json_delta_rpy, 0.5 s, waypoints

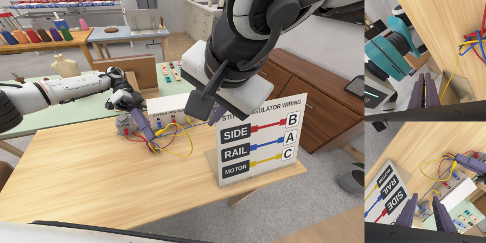R 390 -25 1110, 38 6 -92, 51 82 26, 38. L 389 138 992, -66 -63 -41, 63 -16 -76, 4. Base. Head 6 48. Camera 148 8 1348, 66 7 -74, 11 -99 0

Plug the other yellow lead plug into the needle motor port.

{"right": {"position": {"x": 1.8, "y": 60.4, "z": -55.6}, "rotation": {"roll": 1.5, "pitch": -2.7, "yaw": -7.7}}, "left": {"position": {"x": 2.9, "y": -73.6, "z": 17.9}, "rotation": {"roll": -2.0, "pitch": 5.8, "yaw": 6.6}, "grip": 0.00}, "base": {"forward": 0.0, "left": -0.1, "turn_left": 0.0}}
